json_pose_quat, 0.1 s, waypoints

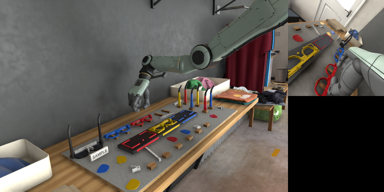R 667 259 80, 0 0 -100, -42 91 0, 22, tips 22 27 128, 22 86 130, 8 52 89, -14 48 80. Base. Camera -265 715 436, 86 -44 -26, -47 -88 -5
{"arm": {"position": [0.667, 0.259, 0.080], "rotation": [0.001, -0.217, 0.976, -0.001], "gripper": 0.022, "thumb": [0.022, 0.027, 0.128], "index": [0.022, 0.086, 0.130], "middle": [0.008, 0.052, 0.089], "ring": [-0.014, 0.048, 0.080]}, "base": [0.000, 0.000, 0.000]}

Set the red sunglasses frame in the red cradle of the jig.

{"arm": {"position": [0.667, 0.259, 0.063], "index": [0.022, 0.086, 0.131], "middle": [0.008, 0.052, 0.090], "ring": [-0.014, 0.048, 0.078]}, "base": [0.000, 0.000, 0.001]}
